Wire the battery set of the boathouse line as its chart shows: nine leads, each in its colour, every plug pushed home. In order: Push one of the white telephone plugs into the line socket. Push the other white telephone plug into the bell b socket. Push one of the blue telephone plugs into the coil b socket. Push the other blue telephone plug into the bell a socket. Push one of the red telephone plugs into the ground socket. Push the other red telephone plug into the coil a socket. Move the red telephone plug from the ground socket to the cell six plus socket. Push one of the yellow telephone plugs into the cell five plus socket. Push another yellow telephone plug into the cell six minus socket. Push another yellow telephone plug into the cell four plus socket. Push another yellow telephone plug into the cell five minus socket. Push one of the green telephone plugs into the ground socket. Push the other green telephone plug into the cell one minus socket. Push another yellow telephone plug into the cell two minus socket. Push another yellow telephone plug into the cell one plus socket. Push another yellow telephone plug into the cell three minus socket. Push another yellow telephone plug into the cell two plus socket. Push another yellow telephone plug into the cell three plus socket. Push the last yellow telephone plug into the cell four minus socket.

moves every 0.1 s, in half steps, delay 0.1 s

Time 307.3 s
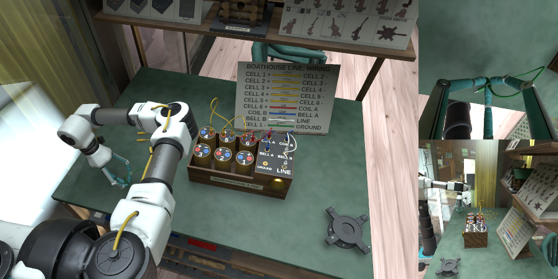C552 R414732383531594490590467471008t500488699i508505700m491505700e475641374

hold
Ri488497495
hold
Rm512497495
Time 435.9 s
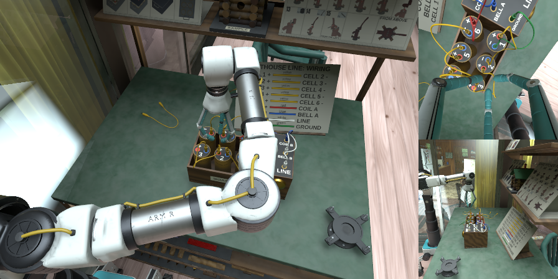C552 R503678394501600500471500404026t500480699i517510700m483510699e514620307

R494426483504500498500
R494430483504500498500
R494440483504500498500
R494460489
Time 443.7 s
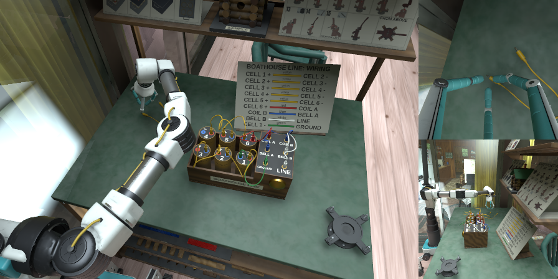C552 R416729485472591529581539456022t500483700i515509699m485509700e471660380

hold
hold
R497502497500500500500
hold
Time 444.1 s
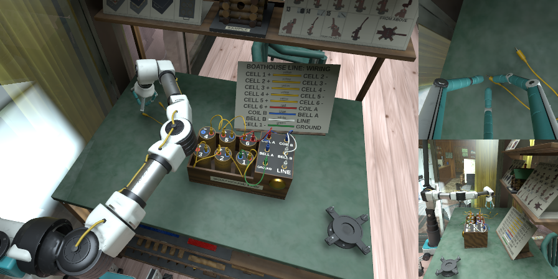C552 R416730485472591529581539456022t500483700i515509699m485509700e472663381

hold
R503510497493498499500
R507522495486498501500
R510532495479496500500
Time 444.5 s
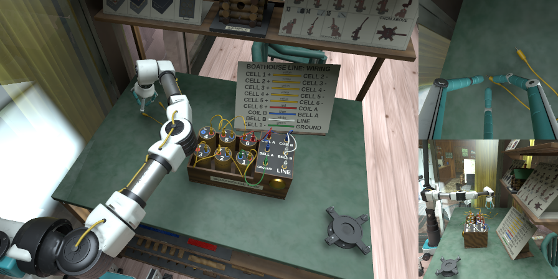C552 R416730485472591529581539456022t500483700i515509699m485509700e471664381

R510532495479498500500
R507520495
hold
hold
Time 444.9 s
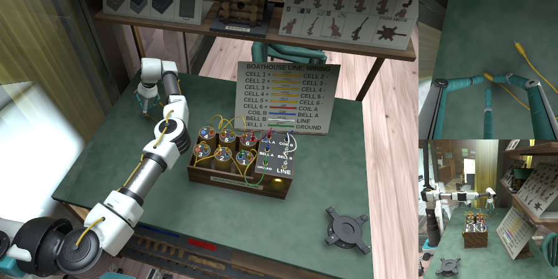C552 R418736483471594518582534453022t500483700i515509699m485509700e466667384

hold
hold
R490520505500498500500
R483540509
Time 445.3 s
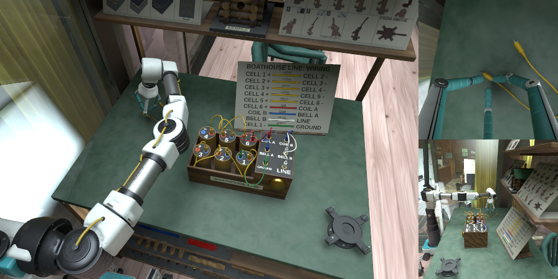C552 R419736483471594517582533453022t500483700i515509699m485509700e465667385

R481548509
R487540505
R494524500500500500500
R497520497
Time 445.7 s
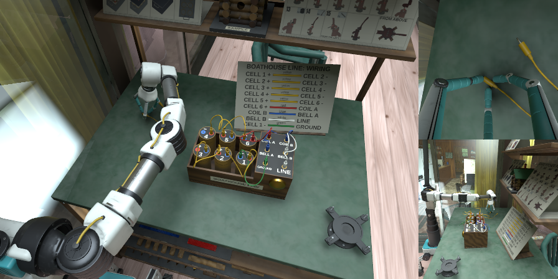C552 R416743485471594517582534454022t500483700i515509699m485509700e462671386

hold
R496506499
R494506500
R493506502
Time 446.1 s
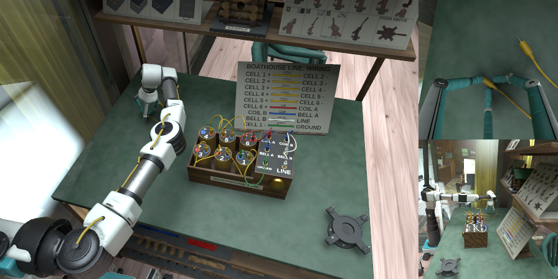C552 R416744485471594517582534454021t500483700i515509699m485508699e462672386

R492506500
Rm499501500
R496506499i501500501
hold
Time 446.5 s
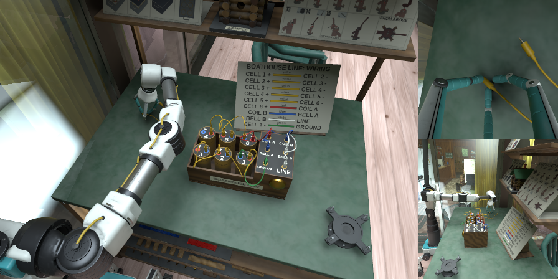C552 R416744485471594517582534454021t500482700i514508699m486508699e461672387

hold
Ri502501501m499501501
hold
Ri497498501m503498501
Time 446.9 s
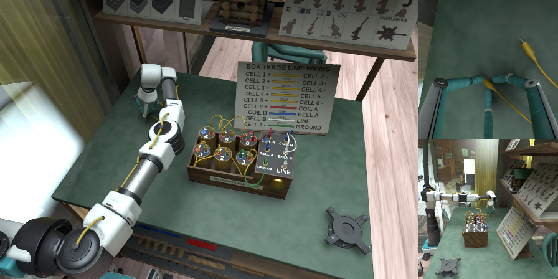C552 R416744485471594517582534454021t500482700i514508699m485509699e461672387

hold
Ri496498501m503498501
Ri496499501m504499501
Ri495499500m504499501
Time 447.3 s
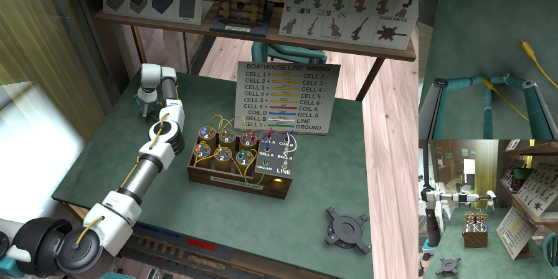C552 R415744485471594517582534454016t500482700i511505700m488506700e461672387

Ri495500500m505499500
hold
hold
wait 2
Rt500504500i502502499
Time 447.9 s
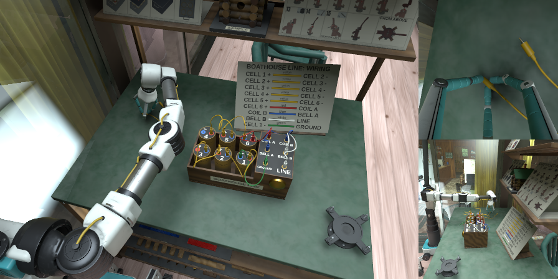C552 R416744485471594517582534454014t500482700i509505701m489505701e461672387

Rt500506499i502504499
Ri502504499
Rt500506499i500503499m503499500
Ri497500499
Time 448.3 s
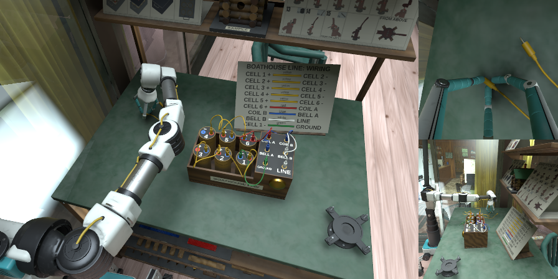C552 R415744485471594517582534454014t500485699i512508700m490506700e461672387

Rt500503500i495497499
hold
hold
hold
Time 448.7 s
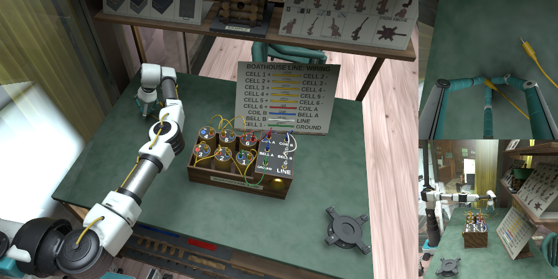C552 R415744485470594517582534454013t500485700i511507700m490506701e461672387

R493490499506478478500t500505498i496497498m508496497
R486474501514458458500t500508497i491494496m512493495
R476464503517440440500m512494495
R473464503515436436500
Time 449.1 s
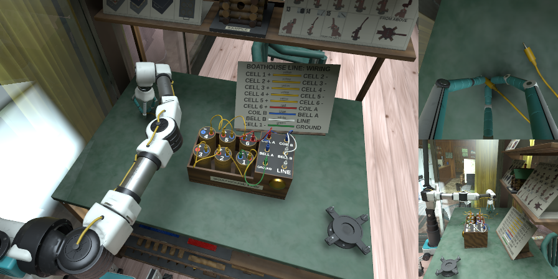C552 R415743486480597517591524467010t500488699i511506699m491504700e459669388

R476474503510434433500t500504499i490496497
R478488504504436433500
R478496504500436432500m511497496
R476500503495436431500
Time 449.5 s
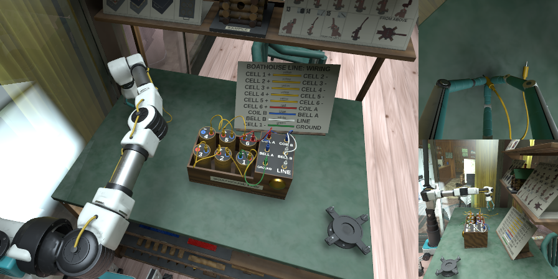C552 R413739487510597521599489504009t500489698i510506699m491503700e448660391

R476502503490436431500
R479502502486442436500m512498496
R485506502489460452500
R490508499
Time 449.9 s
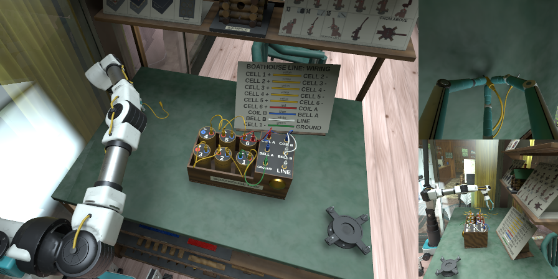C552 R412739488538589525580455539009t500489698i511506699m492504700e431657394

R491508495498494490500
R488506489
R482504487
R478504485t500502500i490496496m512498496
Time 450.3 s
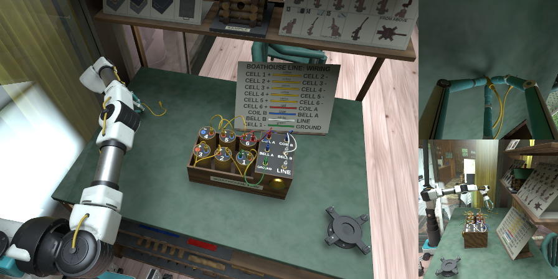C552 R411740488543587526575450544008t500490698i511507699m492504700e426658395

R475504486t500501500
R477502487
R481494488t500504499i491494497m510494496
R488482492499500501500
